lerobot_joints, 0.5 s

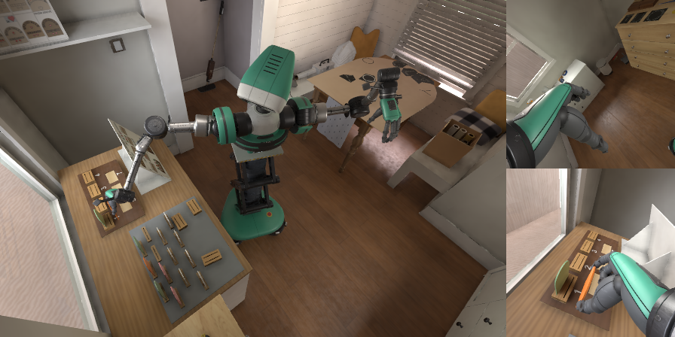R joints 45 104 -77 76 65 -78 151, 156 -814 163, 10 -37 -92, -94 -34 4, 49, tips 15 4 125, 15 91 126, 6 44 67, -10 41 60, -21 40 54. L joints 123 76 -59 99 93 -115 23, 344 391 592, 0 0 -100, -100 0 0, 96, tips 15 12 123, 21 -106 124, 4 -106 125, -13 -107 122, -28 -104 102. Torso joints 341. Base. Camera 900 -373 1268, -57 22 -79, 29 96 6
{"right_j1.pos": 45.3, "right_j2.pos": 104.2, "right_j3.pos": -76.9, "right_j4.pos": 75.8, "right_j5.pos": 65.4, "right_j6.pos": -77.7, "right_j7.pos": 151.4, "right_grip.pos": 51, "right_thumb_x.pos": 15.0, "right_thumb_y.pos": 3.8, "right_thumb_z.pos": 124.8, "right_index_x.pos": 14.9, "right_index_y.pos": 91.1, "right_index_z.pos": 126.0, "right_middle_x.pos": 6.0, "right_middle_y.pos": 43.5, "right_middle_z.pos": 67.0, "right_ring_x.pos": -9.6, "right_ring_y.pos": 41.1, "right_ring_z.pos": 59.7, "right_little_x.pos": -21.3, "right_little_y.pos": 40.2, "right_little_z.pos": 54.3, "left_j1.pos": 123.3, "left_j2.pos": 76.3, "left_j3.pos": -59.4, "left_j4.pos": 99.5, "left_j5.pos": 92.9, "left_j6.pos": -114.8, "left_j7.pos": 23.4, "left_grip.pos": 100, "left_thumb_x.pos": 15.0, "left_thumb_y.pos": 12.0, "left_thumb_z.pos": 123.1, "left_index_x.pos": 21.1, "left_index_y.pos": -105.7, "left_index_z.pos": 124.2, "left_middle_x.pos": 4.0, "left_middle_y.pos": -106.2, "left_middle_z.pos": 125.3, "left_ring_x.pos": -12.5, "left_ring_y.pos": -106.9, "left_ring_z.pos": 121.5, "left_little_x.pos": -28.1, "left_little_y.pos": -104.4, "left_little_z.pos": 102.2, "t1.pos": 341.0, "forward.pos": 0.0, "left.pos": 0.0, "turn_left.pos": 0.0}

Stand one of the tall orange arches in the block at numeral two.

{"right_j1.pos": 45.4, "right_j2.pos": 104.4, "right_j3.pos": -76.5, "right_j4.pos": 76.6, "right_j5.pos": 65.1, "right_j6.pos": -78.4, "right_j7.pos": 151.8, "right_grip.pos": 35, "right_thumb_x.pos": 15.1, "right_thumb_y.pos": 8.9, "right_thumb_z.pos": 125.2, "right_index_x.pos": 15.0, "right_index_y.pos": 86.0, "right_index_z.pos": 126.4, "right_middle_x.pos": 6.0, "right_middle_y.pos": 43.5, "right_middle_z.pos": 67.4, "right_ring_x.pos": -9.7, "right_ring_y.pos": 41.2, "right_ring_z.pos": 59.4, "right_little_x.pos": -20.9, "right_little_y.pos": 40.2, "right_little_z.pos": 54.3, "left_j1.pos": 122.9, "left_j2.pos": 76.5, "left_j3.pos": -59.6, "left_j4.pos": 99.0, "left_j5.pos": 92.7, "left_j6.pos": -114.4, "left_j7.pos": 22.7, "left_grip.pos": 100, "left_thumb_x.pos": 15.0, "left_thumb_y.pos": 12.0, "left_thumb_z.pos": 123.1, "left_index_x.pos": 21.1, "left_index_y.pos": -105.7, "left_index_z.pos": 124.2, "left_middle_x.pos": 4.0, "left_middle_y.pos": -106.2, "left_middle_z.pos": 125.3, "left_ring_x.pos": -12.5, "left_ring_y.pos": -106.9, "left_ring_z.pos": 121.5, "left_little_x.pos": -28.1, "left_little_y.pos": -104.4, "left_little_z.pos": 102.2, "t1.pos": 341.0, "forward.pos": -52.1, "left.pos": -48.5, "turn_left.pos": 0.1}
